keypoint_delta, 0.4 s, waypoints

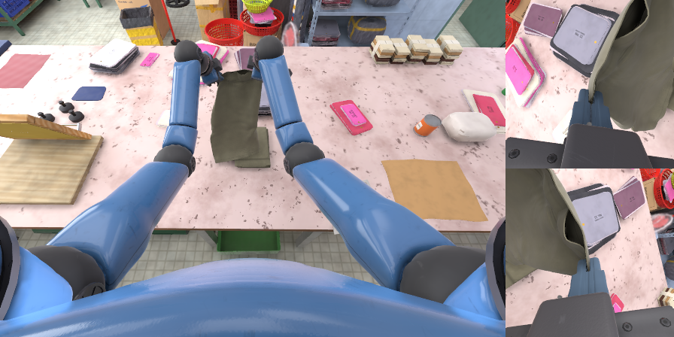R 17 502 707, -12 75 65, 20 -62 76, 3. L -132 526 714, 24 76 60, 32 52 -79, 5. Base. Head 0 60. Camera 990, 0 87 50, 100 0 0

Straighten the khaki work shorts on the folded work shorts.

R500493501504497504503502497 L500491507502497502506502494 B500500500 E499500
